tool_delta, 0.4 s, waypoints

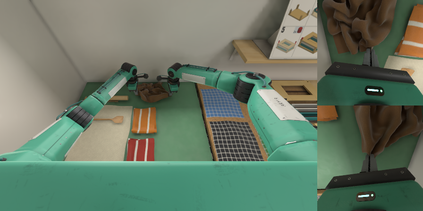R 84 667 566, -6 100 3, -15 -4 99, 3. L -161 670 577, 5 100 3, -2 3 -100, 3. Base. Head 0 55. Camera 1506, 0 82 57, 100 0 0

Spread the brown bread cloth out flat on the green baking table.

R495506431491497508501 L510504432509499497501 B500500500
